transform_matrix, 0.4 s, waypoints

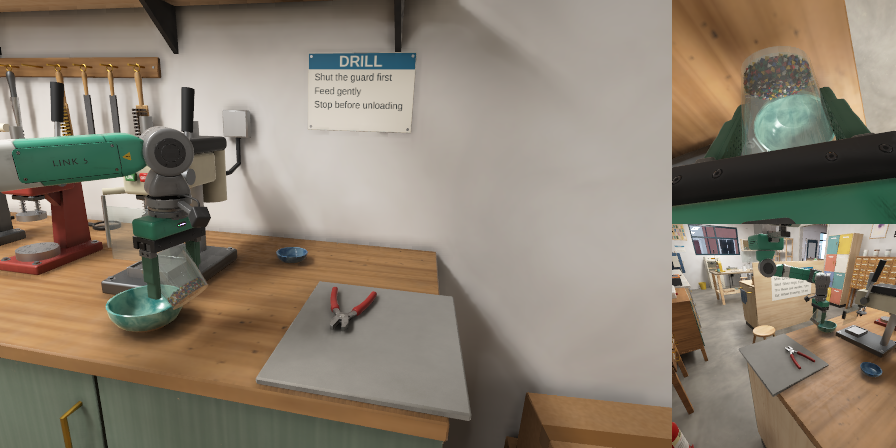R 426 114 958, 0 2 -100, -98 19 0, 76. Camera -121 -289 1239, 94 21 -26, 22 -97 3
matrix: -0.193 -0.981 0.004 0.426 -0.981 0.193 0.020 0.114 -0.021 0.000 -1.000 0.958; gripper: 0.076

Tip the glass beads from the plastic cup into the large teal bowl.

matrix: -0.126 -0.991 -0.039 0.430 -0.950 0.132 -0.284 0.113 0.286 0.001 -0.958 0.953; gripper: 0.071
